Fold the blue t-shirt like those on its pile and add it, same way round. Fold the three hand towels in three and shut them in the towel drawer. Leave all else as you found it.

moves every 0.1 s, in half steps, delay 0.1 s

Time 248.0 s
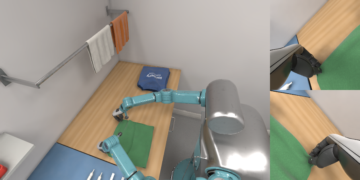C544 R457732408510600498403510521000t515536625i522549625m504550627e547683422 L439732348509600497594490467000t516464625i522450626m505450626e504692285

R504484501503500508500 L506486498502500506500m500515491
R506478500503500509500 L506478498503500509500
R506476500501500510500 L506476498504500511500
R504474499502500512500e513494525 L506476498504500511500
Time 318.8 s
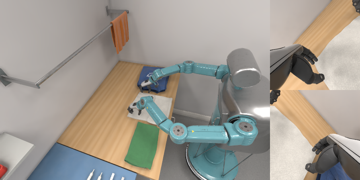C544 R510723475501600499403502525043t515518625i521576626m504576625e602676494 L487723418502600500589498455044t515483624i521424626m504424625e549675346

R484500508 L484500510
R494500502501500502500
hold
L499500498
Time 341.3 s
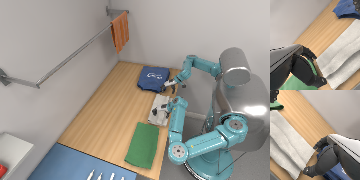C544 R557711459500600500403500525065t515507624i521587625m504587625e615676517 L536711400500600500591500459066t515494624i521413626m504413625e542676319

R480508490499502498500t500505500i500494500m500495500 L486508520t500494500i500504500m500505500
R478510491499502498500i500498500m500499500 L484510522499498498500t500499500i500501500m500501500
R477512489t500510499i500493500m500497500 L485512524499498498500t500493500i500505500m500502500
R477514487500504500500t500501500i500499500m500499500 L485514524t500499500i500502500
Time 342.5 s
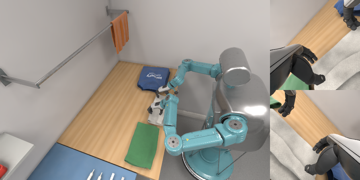C544 R545722453503600500405503531051t515514624i521580625m504581625e605681509 L527721413503600499593497464052t515486624i521420626m504420625e541681332

R499524498 L499524503500498500500
R500524500 L500524500e501506497
R501522502 L500524500
R501520502 L500522500
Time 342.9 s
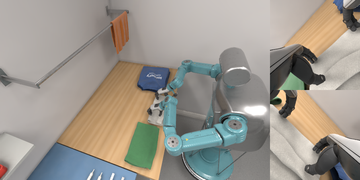C544 R545727453503600500405503532051t515514624i521580625m504581625e605684508 L527726414503600499594497465052t515486624i521420626m504420625e541683332

R500518500 L500520500
R500518500 L500516500
L500510500
hold
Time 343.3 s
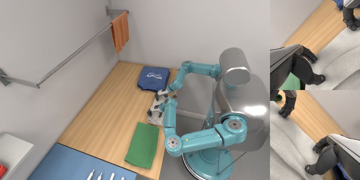C544 R545730453503600499405503532052t515513624i521580625m504581625e606685508 L527730414503600499594497465052t515487624i521420626m504420625e542685332

Rm500499500
Li501500500
Rt500497501i501503501m500502501 Lt500503500i501497500m500497500
R502504499t500490500i501510500m500509500 L504502499t500510500i501490500m500490500
R506504498t500482500i501518500m500517500 L506502498t500518499i500483499m500482499
R508504497t500475498i500524498m500524499 L506502498t500525498i500477498m500476498
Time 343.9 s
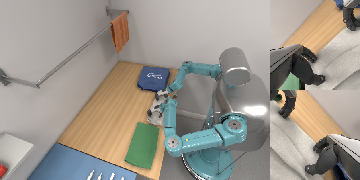C544 R545730453503600499405503532055t515512625i521582626m504582625e606685508 L527730414503600499594497465057t515489624i521417626m504417625e542685332

R508504497t500470494i500526494m500529497 L505502496t500528495i500474495m500472497
R506502498t500475492i500520493m501525496 L505502496t501522493i500480494m500476497
R506502498t500488495i500511495m501518496 L506500498t500509496i500493497m500493500
R508500497t500504501i500498501m500508498 L506500498t500496502i500504502m500506502
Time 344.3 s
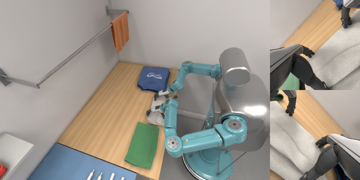C544 R547730452503600500405503532096t515479619i522614620m504615623e606686508 L529730413503600499594497465096t516521619i522386621m504383622e542685332

R508500497t500510504i500492504m500502500 L508500497t500491505i500507504m500510503
R506500498i500491505m500497502 L508500497t500492504m500507502
R506500498t500505503m500494503 L506500498i500504502
R506500498i500496502m499492503 L506500498m500502500
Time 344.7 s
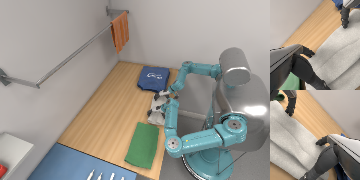C544 R548730452503600500405503532096t515486622i522609623m505619622e606686508 L530730412503600499594497465096t515514622i521392623m504392625e542685331

R508500497t500501501i499497501m499491502 L506500498m500502500
R508502497m499491502 L506500498i500502501m500501500
R508502499m500492501 L508500497
R506502500i500499500m500493501 L508500497
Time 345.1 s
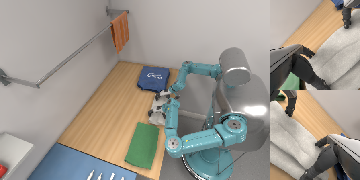C544 R549730451502600500405502532096t515488623i521605624m504611625e607686508 L531730412503600499594497465096t515512623i521394624m504394625e542686331

R506502498 L506502498
R508502497m500495501 L506502498
R508500497i500501500 L506500498
Li499500500
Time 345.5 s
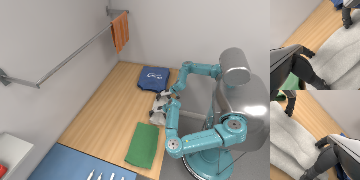C544 R551730451502600500405502532096t515488623i521604624m504606625e607687509 L533730411503600499594497465096t515512623i521395624m504394625e542686331

Ri500501499 Li500499500
R500502500m500498500
Ri501501499
Ri501500500
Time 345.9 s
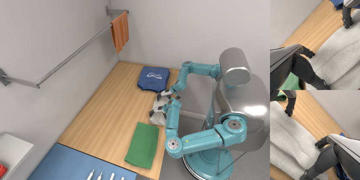C544 R551730451503600500405503532096t515488623i521605624m504605625e607687509 L533730411503600499594497465096t515512623i521395624m504394625e542686331

Ri500498501
R500500500t500503501i500491503m500496500 Lt500493501i500503501m500503500
R500494500t500508501i500486502m500491500 L502492499t500488501i500509501m500508500
R500486500t500511501i500485501m500488500 L502484499t500485501i500512501m500512500
R500480500t500512500m500488500e495484504 L500478500t500488500i500511500m500512500
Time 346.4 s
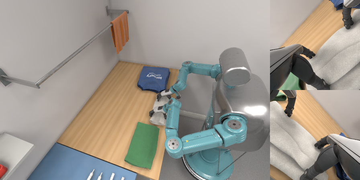C544 R551729451503600500405503532089t515493624i521595626m504599625e607686509 L533729411503600499594497465088t516503624i521402626m504399625e542685331

R500474500t500511500i500498499m500490500 L500476500t500495500i500509499m500512500
R498470501501500502500t500505500i500498500m500495500 L498472501501500504500t500496500i500503500m500505500e496480499
R498464501502500506500t500507500i500496500 L496466501502500506500t500497500i500499500m500501500
R493458504501500510500t501520499i500486499m500494499 L494458502503502509500t500484499i500506500m500503500
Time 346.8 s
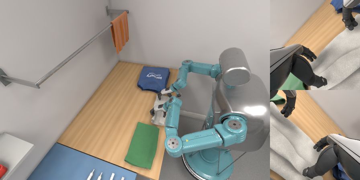C544 R551725451502600500405502532069t515504624i521589625m504589625e606683509 L533724411502600499594498465069t516495624i521412625m504411625e541683331

R489454510504502511500t500505500i500498500m500498500 L489452506504502511500t499500500i500502500m500502500
R486450513505502513500t500497500i500504500 L482450510505500513500t500495500i500504500m500504500
R482448515505502515500 L481450513505500513500t500507500i500499500m500501500
R481450517506502517500 L481450513508502516500
